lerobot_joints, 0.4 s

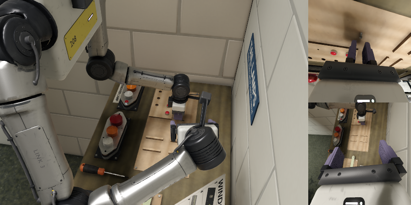R joints 20 30 -27 110 -91 86 -61, 407 -102 379, -21 80 -56, 97 25 -1, 94. L joints -7 -4 9 85 -3 -78 -6, 332 260 36, -1 0 -100, 5 -100 0, 19. Torso joints 692. Camera 423 -656 1010, -15 70 -70, 98 20 -1
{"right_j1.pos": 19.7, "right_j2.pos": 29.7, "right_j3.pos": -27.5, "right_j4.pos": 109.8, "right_j5.pos": -91.3, "right_j6.pos": 85.5, "right_j7.pos": -60.6, "right_grip.pos": 100, "left_j1.pos": -6.7, "left_j2.pos": -4.0, "left_j3.pos": 9.3, "left_j4.pos": 84.6, "left_j5.pos": -2.8, "left_j6.pos": -78.1, "left_j7.pos": -6.4, "left_grip.pos": 20, "t1.pos": 691.9}

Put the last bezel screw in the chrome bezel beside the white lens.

{"right_j1.pos": 19.7, "right_j2.pos": 29.8, "right_j3.pos": -27.5, "right_j4.pos": 109.7, "right_j5.pos": -91.3, "right_j6.pos": 85.5, "right_j7.pos": -60.6, "right_grip.pos": 100, "left_j1.pos": -6.6, "left_j2.pos": -4.5, "left_j3.pos": 9.9, "left_j4.pos": 84.1, "left_j5.pos": -3.2, "left_j6.pos": -77.5, "left_j7.pos": -5.2, "left_grip.pos": 20, "t1.pos": 692.0}
